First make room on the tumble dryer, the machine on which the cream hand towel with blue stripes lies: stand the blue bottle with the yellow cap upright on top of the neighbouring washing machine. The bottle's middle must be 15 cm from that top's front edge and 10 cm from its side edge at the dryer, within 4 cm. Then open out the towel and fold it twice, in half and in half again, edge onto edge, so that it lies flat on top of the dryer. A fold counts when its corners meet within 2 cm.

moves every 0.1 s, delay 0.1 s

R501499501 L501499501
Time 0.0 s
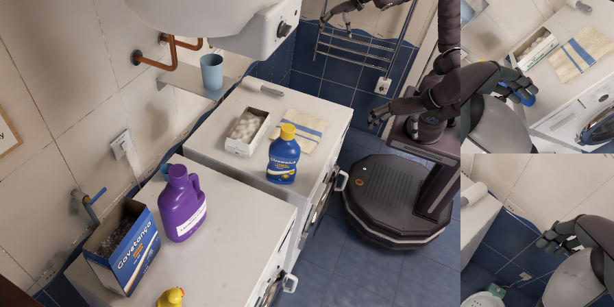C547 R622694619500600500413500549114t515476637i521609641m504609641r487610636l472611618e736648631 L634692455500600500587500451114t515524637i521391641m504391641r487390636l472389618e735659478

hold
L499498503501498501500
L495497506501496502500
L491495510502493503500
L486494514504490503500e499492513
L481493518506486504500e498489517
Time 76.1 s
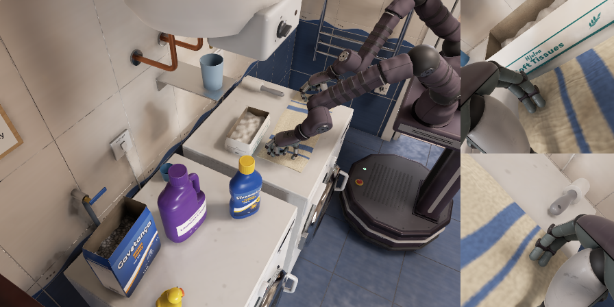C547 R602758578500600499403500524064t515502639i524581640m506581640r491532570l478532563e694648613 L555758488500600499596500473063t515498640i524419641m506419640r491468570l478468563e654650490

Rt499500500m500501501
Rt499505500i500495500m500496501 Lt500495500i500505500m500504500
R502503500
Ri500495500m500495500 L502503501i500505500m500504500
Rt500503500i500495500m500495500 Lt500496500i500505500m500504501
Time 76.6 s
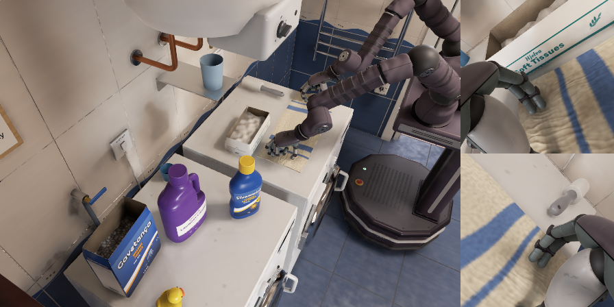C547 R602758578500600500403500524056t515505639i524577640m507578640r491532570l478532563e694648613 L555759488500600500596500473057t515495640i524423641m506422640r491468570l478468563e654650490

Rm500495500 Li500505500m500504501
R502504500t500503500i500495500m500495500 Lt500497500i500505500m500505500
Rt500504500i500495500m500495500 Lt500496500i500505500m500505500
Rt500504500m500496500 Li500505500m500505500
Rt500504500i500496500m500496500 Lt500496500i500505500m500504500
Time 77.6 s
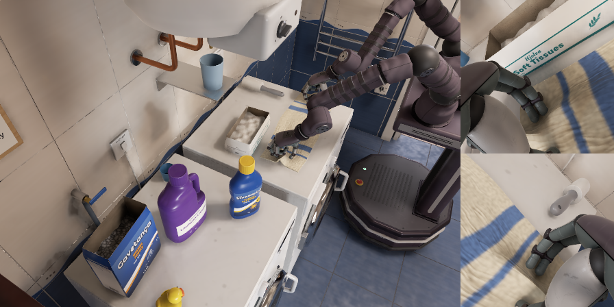C547 R602758578500600499403500524038t515512639i524565640m507564640r491532570l478532563e694649613 L555759489500600499596500473039t515490640i524435641m506436640r491468570l478468563e654650490

Ri500496500m500495500 Li500505500m500505500
R503503501i500496500 Li500505500m500504500
Ri500496501m500496501 Li500505500m500504500
Ri500497501m500496501 Li500505500m500504500
R503504501i500496500m500496500 Li500505500m500504501
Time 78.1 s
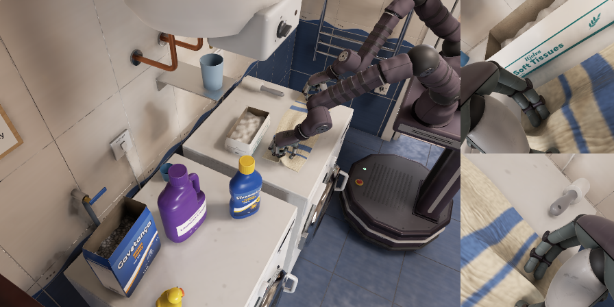C547 R601758578500600499403500524032t515511639i524559640m507558640r491532570l478532563e694648613 L555759489500600500596500473032t515490639i524443640m506443640r491468570l478468563e654650490

Ri500495500m500495500 L503503499500500500500i500505500m500504501
Ri500495500m500495500 Li500505500m500504500
Ri500496500m500496500 Li500504500m500504500
Ri500495500m500496500 Li500504500m500504500
Rm500496500 Li500504500m500504501
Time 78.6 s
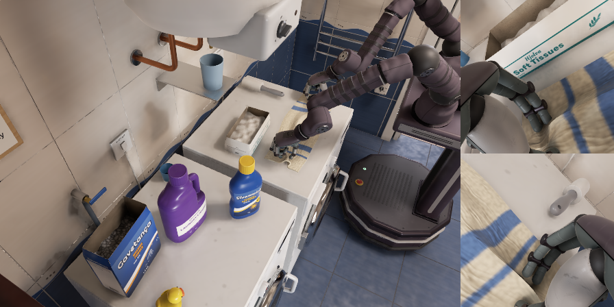C547 R602758578500600499403500524024t515511639i524551640m507550640r491532570l478532563e694648613 L555759489500600500596500473023t515490639i524451640m506451640r491468570l478468563e654650490

Ri500496500m500496500 Li500504501m500504501
Ri500496500m500496500 Li500504500m500504500
Ri500496501m500496501 L503504500i500505500m500505500
Ri500496501m500496501 Lt501489499i498503498m499504498r500500498l500500499
Rt500502500i500499500m499500500 L503503500t501478497i497507496m499507495r500500496l500500497
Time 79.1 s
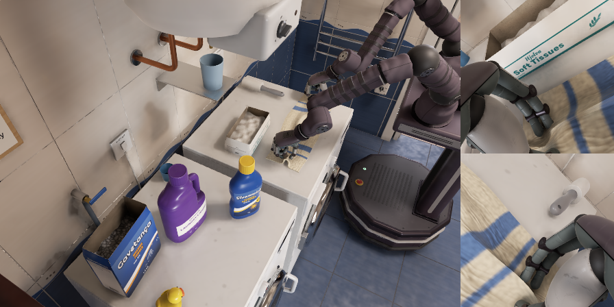C547 R602758579500600499403500524017t515511639i524544641m507543640r491532570l478532563e694648613 L555759489500600500596500473017t515490640i524457640m506458640r491468570l478468562e654650490

R503504500t500513499i498497498m499497498r500500499l500500499 Lt502470494i496511494m499511493
Rt501523496i497493496m499492495r500500496l500500497 Lt502473494i496512495m499510495r500500496l500499497
R502503501501500500500t502529494i496488495m499487494 Lt503477495i496512495m499508497r500499496l500499497
Ri497489496r500500496l500500497 L502503500t503476494l500499497
R502503501t502523494r500501496l500501497 Lr500499497l500499497
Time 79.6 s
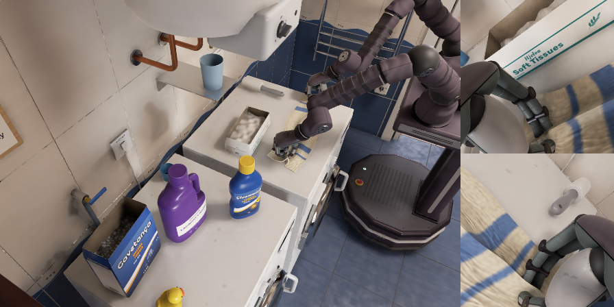C547 R602759578500600499403500524003t516521639i522540639m506540639r491532566l478532560e694649613 L556759489500600500596500473002t514479639i522460639m507462638r491467563l478467558e654650490

Rt502525494l500501497 L502503500t503475493r500499497l500499497
Rm499490494r500501497l500501497 Lr500499497l500499497
Rt501526493r500501497l500501497 Lr500499497l500499497
Rr500501497l500501497 Lr500499498
Rr500501497l500501497 Lr500498498l499499499
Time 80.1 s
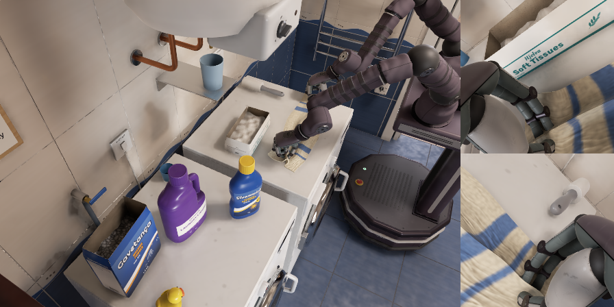C547 R602759578500600500403500524003t516521639i523539639m505540639r491534560l478534554e694649613 L556759489500600499596500473002t514478639i523460639m506462638r491465558l477465552e654650490

Rr500502498
Rl499501499
Lt503475493
hold
hold
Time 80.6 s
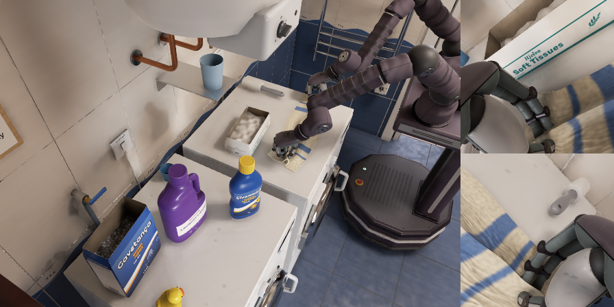C547 R602759578500600500403500524003t516521639i523539639m505540639r491536558l477535552e694649613 L556759489500600499596500473002t514478639i523460639m506462638r491464557l477465552e654650490

hold
hold
hold
hold
hold
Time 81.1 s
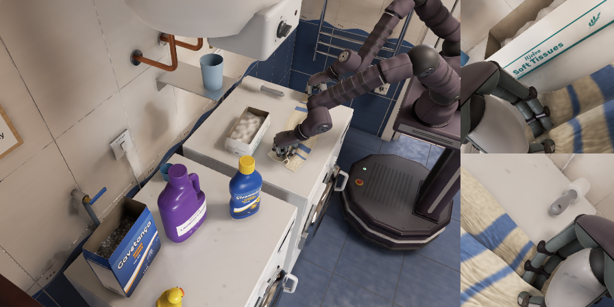C547 R602759578500600500403500524003t516521639i523539639m505540639r491536558l477535552e694649613 L556759489500600499596500473002t514478639i523460639m506462638r491464557l477465552e654650490

hold
hold
hold
hold
hold
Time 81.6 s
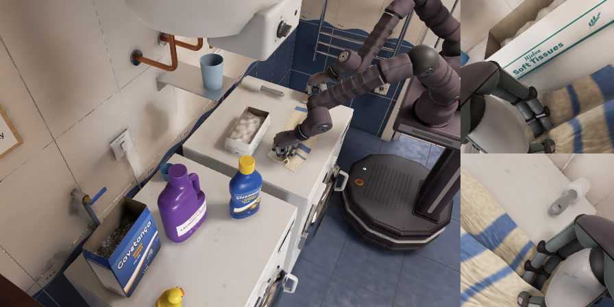C547 R602759578500600500403500524003t516521639i523539639m505540639r491536558l477535552e694649613 L556759489500600499596500473002t514478639i523460639m506462638r491464557l477465552e654650490

R507493499498502495500 L506492499498501495500
R512481498496504490500 L511481497496503489500
R518466496494506484500 L516467496493505484500
R523456495492506481500 L519456495492506481500t503475493
R528454493491507478500t502526493 L522453495491507479500
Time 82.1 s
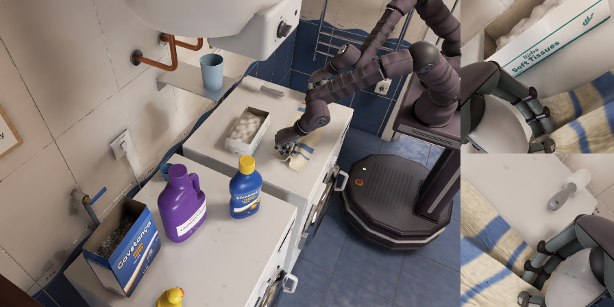C547 R607750577514599494406515530003t516521639i523539640m505539639r491536558l477535552e696646616 L560751487515599493594484469001t514478639i523461639m506462638r491464557l477465552e655647494

R531456492491507477500 L524454494491507478500
R534459491491507476500 L528458493490507477500t503474493
R537462490491507476500e501502514 L531461492490507477500
R540466490491507477500 L534464491490507477500
R541468489491507477500t502527492 L536467490491507477500
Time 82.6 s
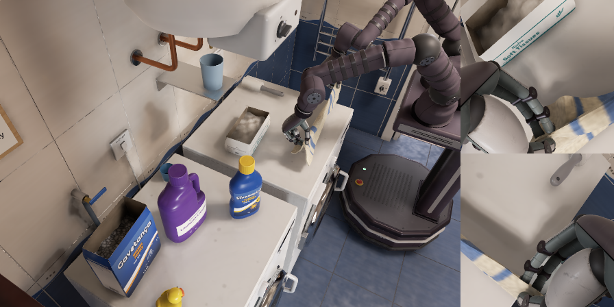C547 R622733573543588478420548535002t515521639i523539639m505539638r491536558l477535552e698645622 L573733483543587477580451464001t514478639i523461639m506462638r491464557l477465552e656644498

R541472490491507478500 L536471491491507478500
R536479492492507479500 L532479492492506479500
R523497497493505483500 L520497497493504483500
R508516502495503487500 L506516502495503488500
R496531506496501491500 L495530505496501492500
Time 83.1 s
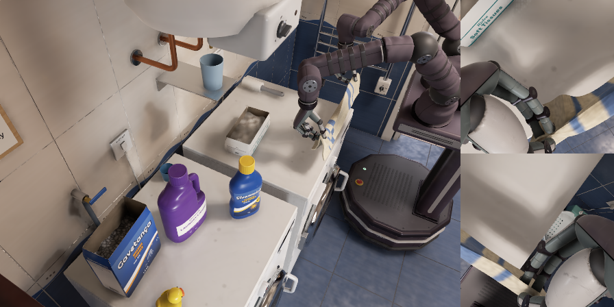C547 R635727569562570465439571534002t515521640i523538639m505538638r491536558l477535552e697646625 L584727480562570465561429466001t514477639i523461639m506462638r491464557l477465552e653646500

R491535507497500494500 L490535507497501494500
R488536508 L488535508498500497500
R486535510500500500500 L486534510500500500500
R482533513503500504500 L482532512502500504500
R479531514504500508500e489515499 L479530513504500508500
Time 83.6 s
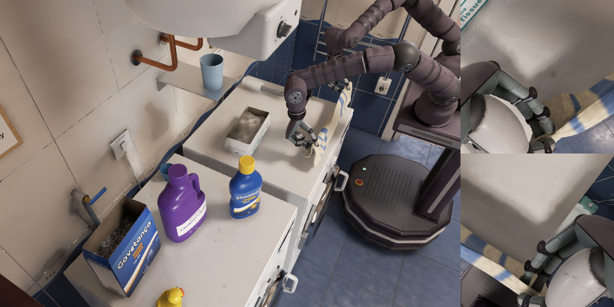C547 R630740572565566463442575533002t515521640i523538639m505538638r491536558l477535552e691654625 L580740483565566463558425467001t514477639i523461639m506462638r491464557l477465552e645654502

R476529515506500511500e491512498 L476528515505500510500
R474527516506500512500 L474527516506500512500
R471524518507500513500 L470524518507500513500
R468521520508500513500 L468521519508500514500
R468516520508500513500 L468516519508500513500
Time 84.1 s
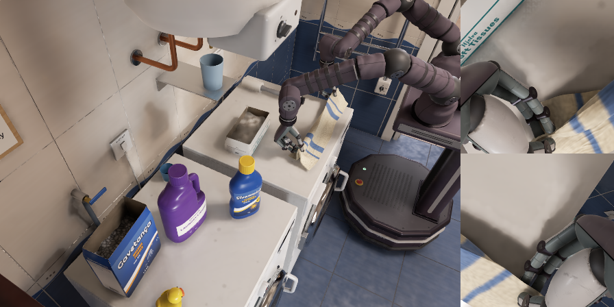C547 R617754580553579470431561539002t515521640i523539639m505539638r491536558l477535552e687660623 L566754491553579470569439461001t514477639i523461639m506462638r491464557l477465552e640662503

R471513518507500512500 L472512517507500512500
R481508512505500509500 L482507511
L491503505502500505500
L498500502
hold
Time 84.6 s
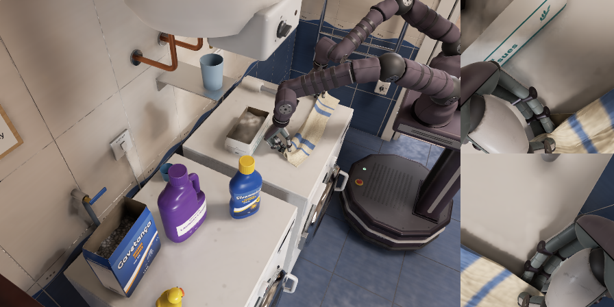C547 R608758584544586476425550543003t515521640i523539639m505539639r491536558l477535552e686661621 L558758496544586475575450457001t514477639i523461639m506462638r491464557l477465552e638665503

hold
R501499501
R503492499 L504491499
R508479497 L508479496
R515464493499501501500 L515464492
